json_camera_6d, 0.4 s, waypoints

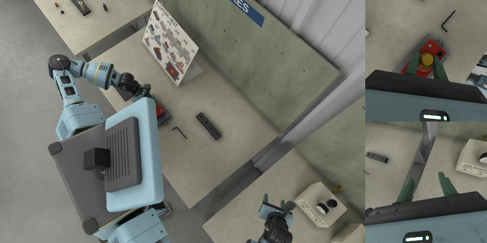R 371 320 1055, 27 -29 92, 93 33 -17, 58. L -161 -95 1431, 58 49 65, -38 87 -33, 31. Base. Camera 1390, -4 -36 -93
{"right": {"position": [0.371, 0.320, 1.055], "rotation": [0.256, -0.898, -0.359, 0.929, 0.331, -0.166], "gripper": 0.058}, "left": {"position": [-0.161, -0.095, 1.431], "rotation": [0.725, 0.058, -0.686, -0.377, 0.867, -0.325], "gripper": 0.031}, "base": [0.000, 0.000, 0.000]}

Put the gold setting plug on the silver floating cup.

{"right": {"position": [0.371, 0.320, 1.055], "rotation": [0.256, -0.898, -0.359, 0.929, 0.331, -0.166], "gripper": 0.058}, "left": {"position": [-0.161, -0.097, 1.425], "rotation": [0.725, 0.058, -0.687, -0.377, 0.867, -0.325], "gripper": 0.045}, "base": [0.000, 0.000, 0.000]}
